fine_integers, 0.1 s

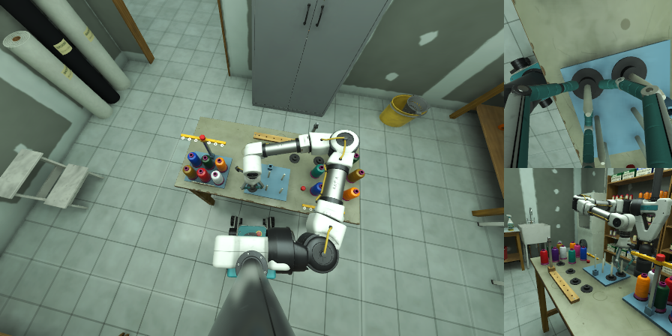R 346 5 55, 0 -1 -100, 58 -82 1, 37, tips 0 -24 198, 23 13 199, -21 13 199. Base. Camera 76 -3 1033, 36 1 -93, 3 -100 0
34627,494,5484,29882,9491,4,3733,0,-2425,19823,2271,1316,19898,-2086,1322,19893,0,0,0

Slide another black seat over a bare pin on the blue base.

34641,553,11103,29882,9487,-22,4076,0,-2637,19921,2238,1313,19931,-2322,1388,19890,6,12,2
